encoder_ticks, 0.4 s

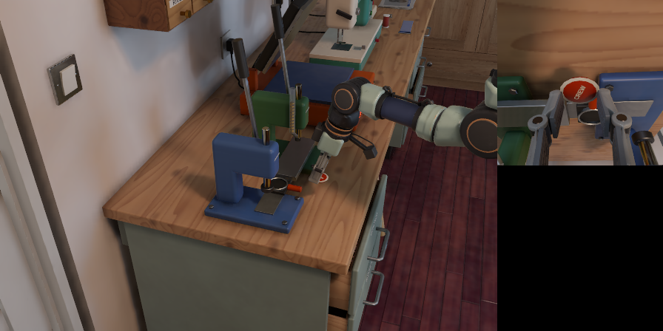R joints 22 -1 92 6 -74 -22, 380 -127 83, 31 -1 -95, 1 100 -1, 37. Torso joints 430. Base. Camera 122 927 830, 32 -77 -56, -93 -36 -4
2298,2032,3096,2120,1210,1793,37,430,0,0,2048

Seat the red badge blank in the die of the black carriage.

2260,2029,3101,2113,1211,1830,34,430,0,0,2048
